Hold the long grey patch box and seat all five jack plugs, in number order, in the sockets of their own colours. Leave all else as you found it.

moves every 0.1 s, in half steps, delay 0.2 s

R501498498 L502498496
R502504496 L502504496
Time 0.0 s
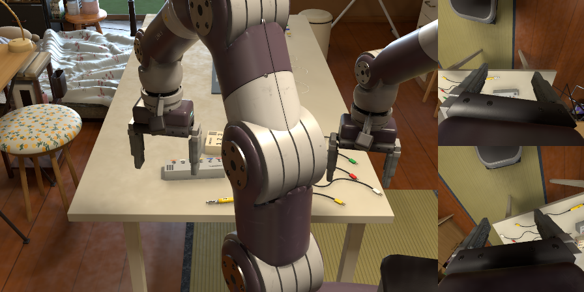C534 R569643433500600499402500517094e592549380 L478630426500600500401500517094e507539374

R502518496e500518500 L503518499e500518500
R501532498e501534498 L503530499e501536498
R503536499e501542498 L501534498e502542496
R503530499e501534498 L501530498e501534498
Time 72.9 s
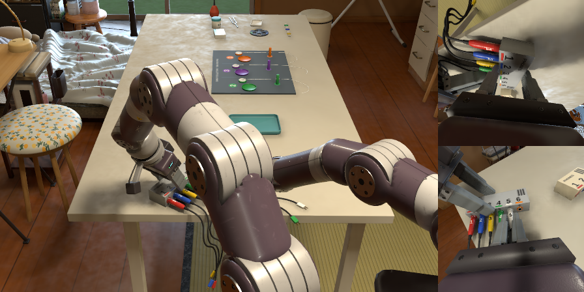C534 R492680479428549550557500582011e566614402 L474677477529587541418501557050e484583409

hold
R503498499500500500510
R502496501500500500504
R507480494
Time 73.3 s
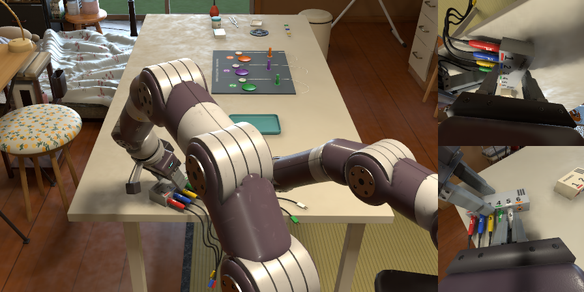C534 R492680479428549550557500582011e566614402 L474677477529587541418501557050e484583409

R517462486500500500535
R532452477
R543448471
R552444466
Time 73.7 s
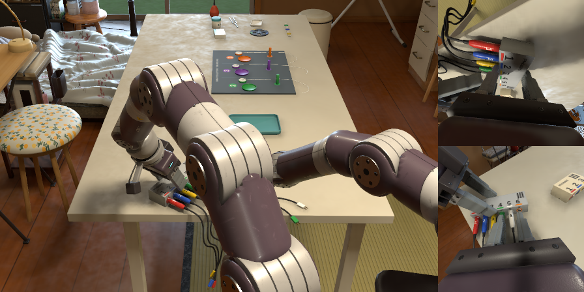C534 R494675477428549550557500582041e567609401 L473677477529587541417501556050e484583409

R555442463
R547450466
R535464474
R519480486
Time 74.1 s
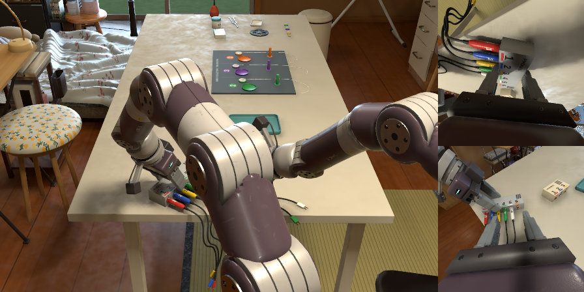C534 R505663470428548550557500582050e573591397 L473677477529587541417501556050e484583409

R507492494
hold
hold
L501500498502500501516
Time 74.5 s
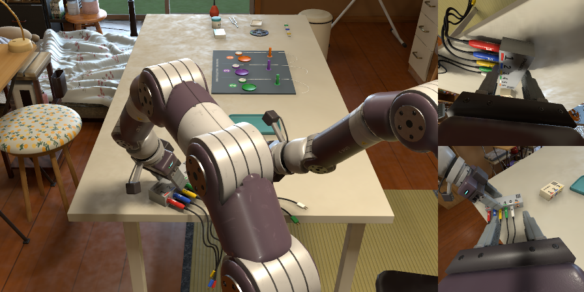C534 R508659467428549550557500582050e576584395 L473677477529587541417501556050e484583409

L501494498
L500480500
L500464500
R503498497 L497454501
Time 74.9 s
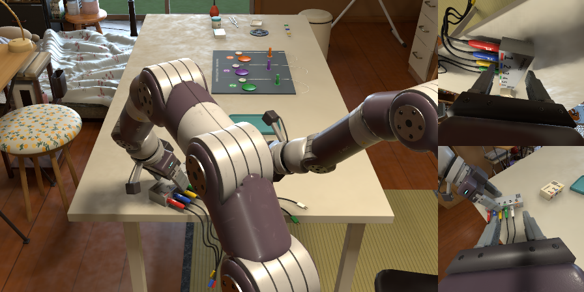C534 R508660468428549550557500582050e576584395 L473676477529586541417500556066e484583408

L493448506
L484444513
L478442515
L479450513
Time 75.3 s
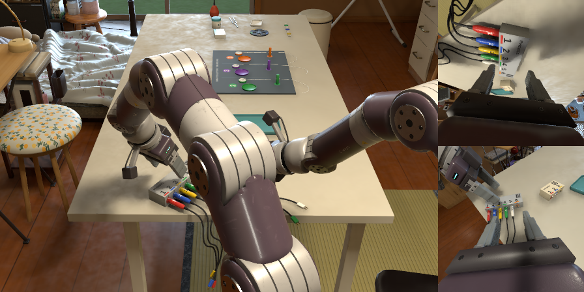C534 R509660467428549550557500582050e576584395 L472666479528586542417500556066e486578406

L483460510
L491476505
hold
hold
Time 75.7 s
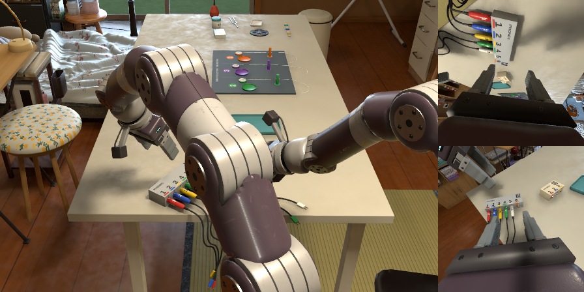C534 R509660467428549550557500582050e576584395 L467656481528587541417500556066e485576406

hold
hold
hold
hold
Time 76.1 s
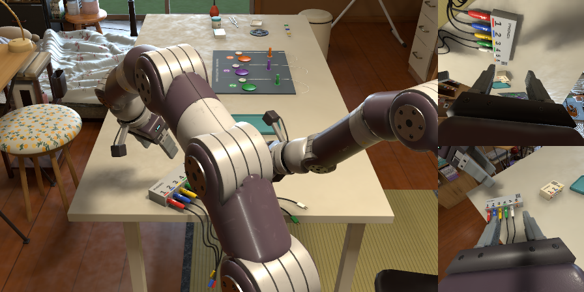C534 R509660467428549550557500582050e576584395 L467656481528587541417500556066e484576406

hold
hold
hold
hold
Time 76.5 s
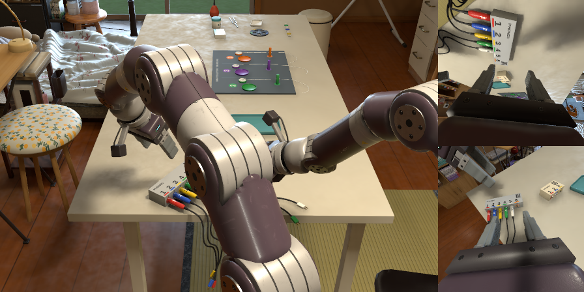C534 R509660467428549550557500582050e576584395 L467656481528587541417500556066e484576406

done
